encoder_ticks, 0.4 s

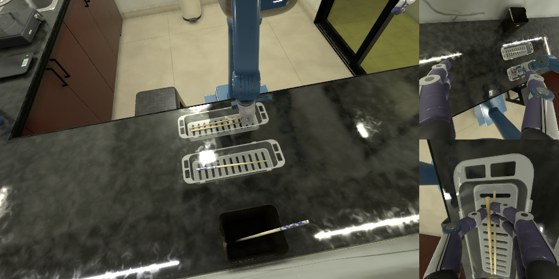R joints 129 -12 101 24 -41 -11, 476 -139 35, -23 11 -97, 97 1 -23, 3, tips 0 -11 145, 12 9 147, -12 9 147. L joints 172 15 101 17 -48 60, 573 201 395, 39 -42 -82, -33 -89 30, 126, tips 0 75 145, 12 -74 147, -12 -74 147. Torso joints 712. Camera 918 -295 668, -50 1 -86, 16 98 -8
3513,1912,3201,2324,1585,1918,3,0,-11,145,12,9,147,-12,9,147,4003,2216,3194,2240,1496,2736,126,0,75,145,12,-74,147,-12,-74,147,712

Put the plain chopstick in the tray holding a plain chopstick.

3514,1911,3202,2324,1586,1918,6,0,-14,145,12,11,147,-12,11,147,4003,2217,3194,2240,1497,2736,126,0,75,145,12,-74,147,-12,-74,147,712
